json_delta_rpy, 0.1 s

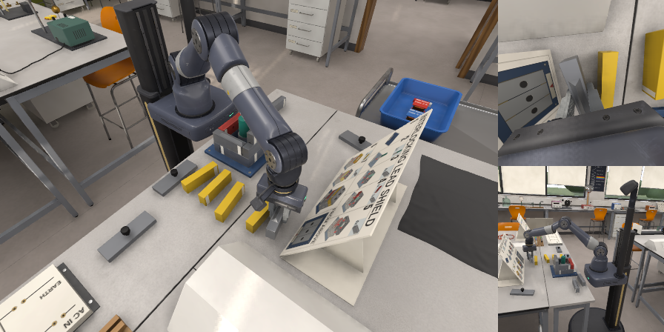R 630 -246 50, -1 0 -100, -98 -20 1, 25. Base. Camera 820 -595 644, -44 54 -72, 79 61 -3

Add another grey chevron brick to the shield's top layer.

{"arm": {"position": {"x": -15.7, "y": 7.6, "z": 13.5}, "rotation": {"roll": 0.0, "pitch": 0.3, "yaw": 4.9}, "grip": 0.00}}
